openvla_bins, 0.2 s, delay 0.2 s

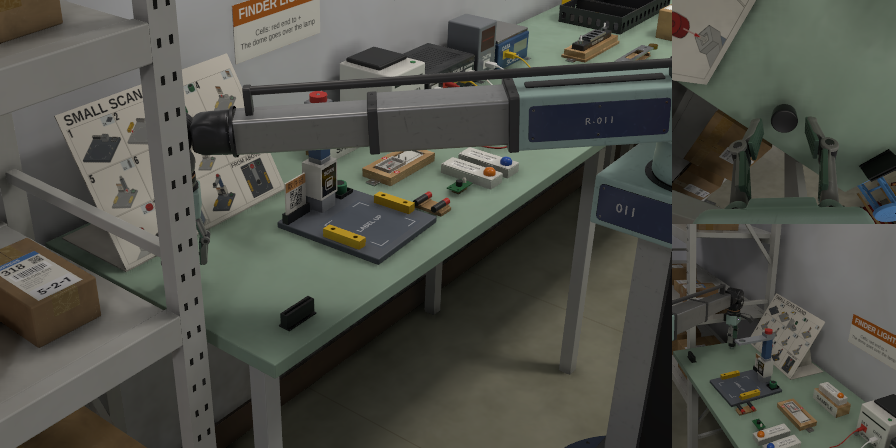R -263 55 1691, 1 87 49, 100 -4 6, 54. Base. Camera 926, -1 -87 -49

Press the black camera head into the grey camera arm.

128 130 129 128 128 128 143 128 128 128
